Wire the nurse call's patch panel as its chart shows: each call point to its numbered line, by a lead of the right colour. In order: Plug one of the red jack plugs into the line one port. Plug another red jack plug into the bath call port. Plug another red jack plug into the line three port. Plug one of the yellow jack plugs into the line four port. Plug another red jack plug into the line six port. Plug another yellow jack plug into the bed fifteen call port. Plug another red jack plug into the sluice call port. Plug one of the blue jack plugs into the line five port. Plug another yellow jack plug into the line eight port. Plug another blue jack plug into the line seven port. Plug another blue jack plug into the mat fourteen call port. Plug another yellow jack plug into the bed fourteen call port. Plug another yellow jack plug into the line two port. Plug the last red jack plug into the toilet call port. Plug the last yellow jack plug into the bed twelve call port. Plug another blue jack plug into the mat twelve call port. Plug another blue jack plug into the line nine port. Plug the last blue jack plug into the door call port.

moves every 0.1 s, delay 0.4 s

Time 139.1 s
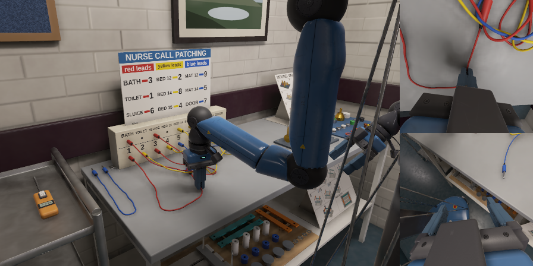C521 R606599451432573503505500600094e667577375 L497620449499600503592499539003e561579403

L500501495500501500500
L500501495500502500500
L500501494
L500501494500501500500
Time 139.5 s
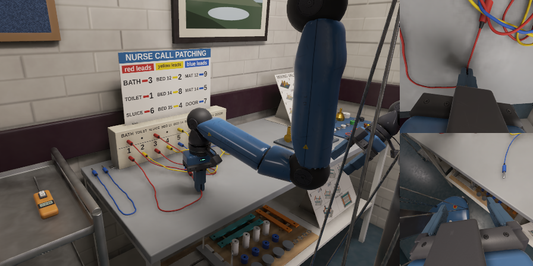C521 R606599451432573503505500600094e667577375 L497620446500600503593499537003e562578402

L500501495500502500500
L499501495
L498501494500502500500
L498501494
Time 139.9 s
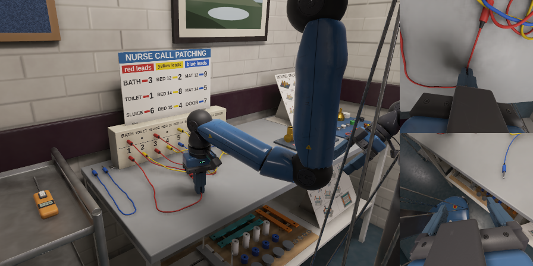C521 R606599451432573503505500600094e667577375 L497621444500600503594499535003e564578402

L498500495500502500500
L498500495499502500500
L498500495499502500500
L498500495500502500500
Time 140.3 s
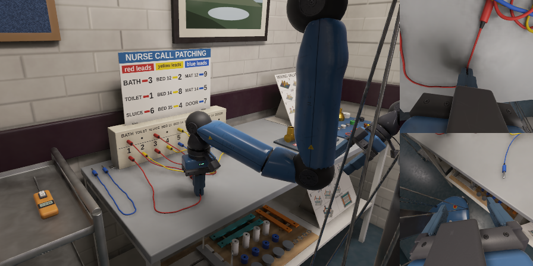C521 R606599451432573503505500600094e667577375 L496621441500600503595499532003e565578401

L498500494
L498500494500502500500
L498500495
L498500495500502500500
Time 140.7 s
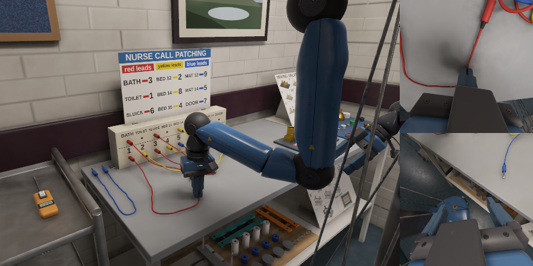C521 R606599451432573503505500600094e667577375 L495621439500600503596499530003e565578402

L498500495500502500500
L498500495500502500500
L498500495500502500500
L498500495500502500500
